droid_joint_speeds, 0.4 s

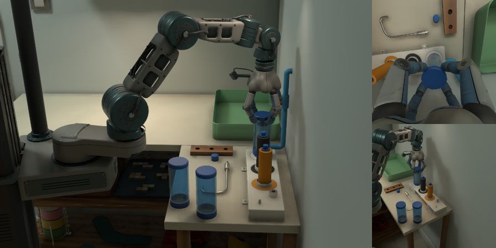R joints 24 -36 33 75 0 73 -10, 657 26 178, 0 0 -100, 93 38 0, 52, tips 0 -35 157, 36 0 157, 0 36 157, -35 0 157. Torso joints 578. Base. Camera 150 -1413 812, 16 90 -40, 98 -19 -3

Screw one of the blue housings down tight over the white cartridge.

[-0.24, 0.33, -0.07, 0.12, -0.03, -0.04, 2.03, 0.77, 0.000, 0.000, 0.000, 0.000, 0.000, 0.000, 0.000, 0.000, 0.000, 0.000, 0.000, 0.000, 0.000, 0.000, 0.000, 0.000]
